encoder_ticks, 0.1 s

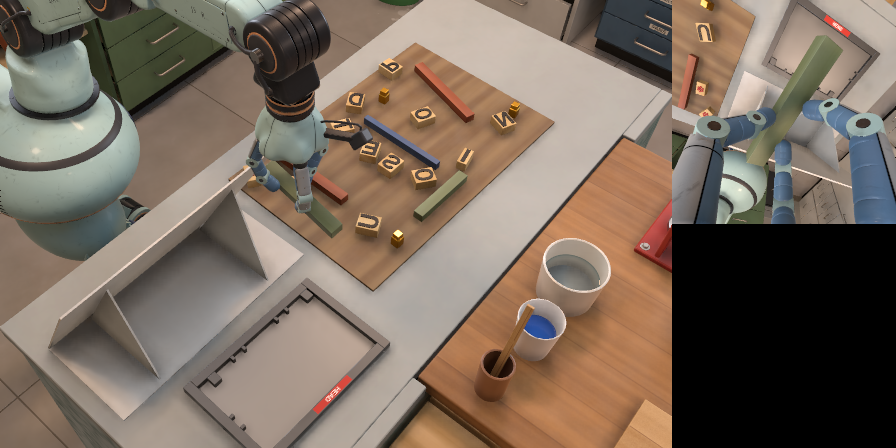R joints 98 49 34 7 97 88, -73 -643 334, -1 0 -100, -100 8 0, 35, tips 0 -17 146, 26 14 148, -26 14 147. Torso joints 279. Base. Camera -570 -1103 1116, 49 38 -79, 62 -78 1
3160,2611,2437,2132,3154,3049,35,0,-17,146,26,14,148,-26,14,147,279,0,0,2048

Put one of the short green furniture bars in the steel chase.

3145,2593,2568,2114,3024,3041,19,0,-9,143,26,8,147,-26,8,146,279,0,0,2048
